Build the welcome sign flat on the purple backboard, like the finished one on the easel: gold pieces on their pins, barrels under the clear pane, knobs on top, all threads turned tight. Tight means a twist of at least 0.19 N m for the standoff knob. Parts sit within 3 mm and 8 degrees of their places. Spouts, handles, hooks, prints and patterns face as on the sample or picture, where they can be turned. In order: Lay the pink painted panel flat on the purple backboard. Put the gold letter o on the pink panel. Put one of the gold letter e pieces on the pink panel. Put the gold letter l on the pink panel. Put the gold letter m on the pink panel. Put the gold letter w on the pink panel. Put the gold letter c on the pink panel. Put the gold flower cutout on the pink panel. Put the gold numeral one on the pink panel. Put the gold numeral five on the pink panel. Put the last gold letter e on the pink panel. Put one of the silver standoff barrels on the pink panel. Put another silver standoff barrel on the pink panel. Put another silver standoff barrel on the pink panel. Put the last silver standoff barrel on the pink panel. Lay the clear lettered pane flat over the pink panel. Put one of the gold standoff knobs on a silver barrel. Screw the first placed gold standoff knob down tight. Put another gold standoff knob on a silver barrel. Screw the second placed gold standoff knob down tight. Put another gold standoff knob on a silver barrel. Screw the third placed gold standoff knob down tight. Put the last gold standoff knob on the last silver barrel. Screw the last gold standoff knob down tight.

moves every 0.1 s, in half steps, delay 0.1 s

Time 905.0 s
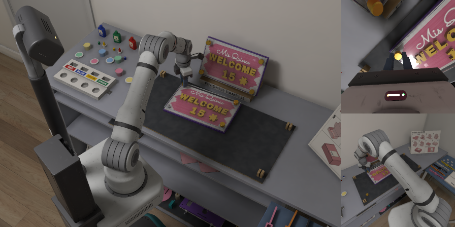C548 R502858622500600501524501403022e475745553

R500500500500618500500
R500500500500618500500
R500500500500618500500
R500500500500618500500
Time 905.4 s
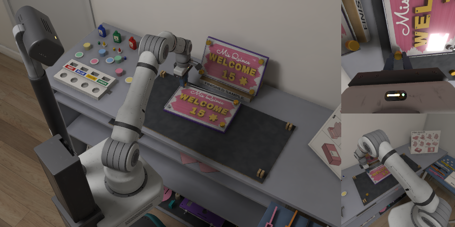C548 R502858623500600501448501414022e475745553

R500500500500618500500
R500500500500618500500
R499500499500618500500
R499500499500618500500
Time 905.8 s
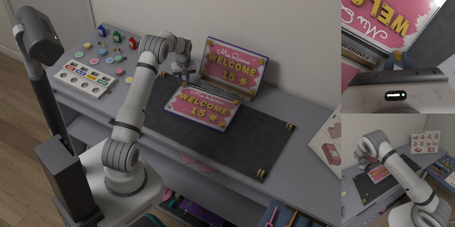C548 R502858623500600500400500497022e475745553

R499500499500618500500
R499500499500618500500
R499500499500618500500
R499500499500618500500
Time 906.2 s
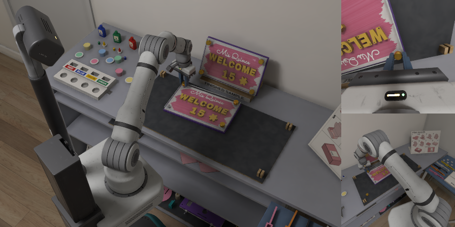C548 R502858623500600500427500568022e475745553

R499500499500618500500
R499500499500618500500
R499500499500618500500
R499500499500618500500
